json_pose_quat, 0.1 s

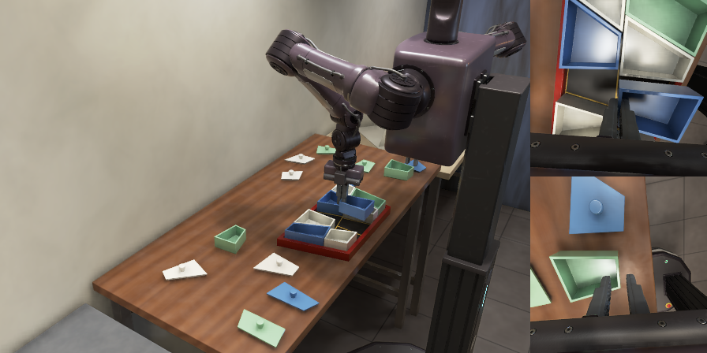R 210 -434 923, 0 0 -100, -100 9 0, 20. L 281 -4 945, 0 0 -100, -99 -17 0, 3. Base. Camera -284 1243 1739, 50 -73 -46, -83 -56 -1
{"right": {"position": [0.210, -0.434, 0.923], "rotation": [0.001, 0.673, -0.740, 0.000], "gripper": 0.020}, "left": {"position": [0.281, -0.004, 0.945], "rotation": [0.000, 0.764, -0.645, -0.002], "gripper": 0.003}, "base": [0.000, 0.000, 0.000]}

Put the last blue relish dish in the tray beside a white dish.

{"right": {"position": [0.211, -0.433, 0.921]}, "left": {"position": [0.282, -0.003, 0.943], "gripper": 0.000}}
